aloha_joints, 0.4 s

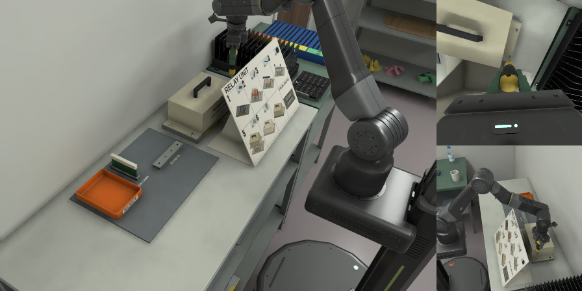R joints 18 51 60 0 70 -38, 631 -258 201, 0 0 -100, 34 -94 0, 31. Torso joints 527. Base. Camera 74 901 934, 34 -66 -68, -87 -50 5
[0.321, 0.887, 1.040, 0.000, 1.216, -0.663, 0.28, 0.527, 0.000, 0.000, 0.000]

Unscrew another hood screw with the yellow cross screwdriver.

[0.324, 0.888, 1.037, 0.003, 1.218, 0.173, 0.20, 0.527, 0.000, 0.000, 0.000]
